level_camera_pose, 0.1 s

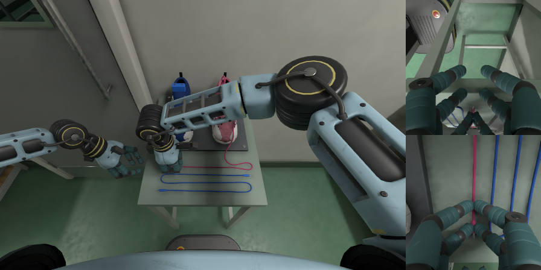R -94 529 242, 9 100 0, 0 0 -100, 0, tips 19 -7 131, 19 7 131, -19 7 131, -19 -7 131. L -233 547 241, 44 90 0, 0 0 100, 18, tips 19 17 131, 19 -17 131, -19 -16 131, -19 16 131. Base. Head 0 55. Camera 1371, 0 83 56, 100 0 0
R477632310509600500500500400000t500500500i500500500m500500500r500500500 L442637310544590500500500600018t500500500i500500500m500500500r500500500 B500500500 E500500

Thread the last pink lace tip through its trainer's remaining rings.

R476633310t500509496i500486493m500486493r500514493 L442638310544590500500500600018
